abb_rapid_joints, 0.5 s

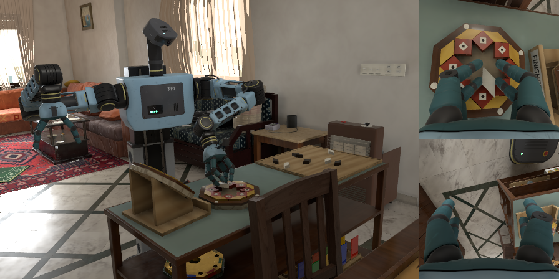R joints 129 98 -104 113 -85 116 106, 337 -465 1061, 0 0 -100, 0 100 0, 112, tips 19 -66 131, 19 66 131, -19 66 131, -19 -66 131. L joints 90 24 -108 104 -134 71 18, 545 48 885, 61 2 -79, 21 -97 14, 20, tips 19 18 131, 19 -18 131, -19 -19 132, -19 18 131. Torso joints 674. Base. Camera 1638 -563 1342, -86 44 -24, 46 88 -4
T_ROB_R: MoveAbsJ [129.4,98.4,-103.7,112.6,-85.0,115.5,106.0], vmax, fine, tool0;
T_ROB_R: g_MoveTo 111.7;
T_ROB_R: Set_thumb [18.6,-65.9,131.1];
T_ROB_R: Set_index [18.6,65.8,131.2];
T_ROB_R: Set_middle [-18.6,65.8,131.2];
T_ROB_R: Set_ring [-18.6,-65.8,131.2];
T_ROB_L: MoveAbsJ [90.3,24.4,-108.5,104.0,-134.3,71.2,18.2], vmax, fine, tool0;
T_ROB_L: g_MoveTo 20.3;
T_ROB_L: Set_thumb [18.6,18.4,130.8];
T_ROB_L: Set_index [18.6,-18.2,131.3];
T_ROB_L: Set_middle [-18.6,-18.8,131.7];
T_ROB_L: Set_ring [-18.6,18.3,131.0];
Set_torso [674.1];
Set_base [0.0,0.0,0.0];

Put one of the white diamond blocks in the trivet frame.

T_ROB_R: Set_thumb [18.6,-65.8,131.2];
T_ROB_R: Set_index [18.6,65.7,131.2];
T_ROB_R: Set_middle [-18.6,65.7,131.2];
T_ROB_R: Set_ring [-18.6,-65.7,131.2];
T_ROB_L: MoveAbsJ [89.1,24.2,-109.1,103.4,-136.0,70.6,19.5], vmax, fine, tool0;
T_ROB_L: g_MoveTo 20.5;
T_ROB_L: Set_thumb [18.6,18.4,131.6];
T_ROB_L: Set_index [18.6,-18.4,131.4];
T_ROB_L: Set_middle [-18.6,-11.7,128.7];
T_ROB_L: Set_ring [-18.6,13.2,129.9];
Set_base [0.1,0.3,0.0];
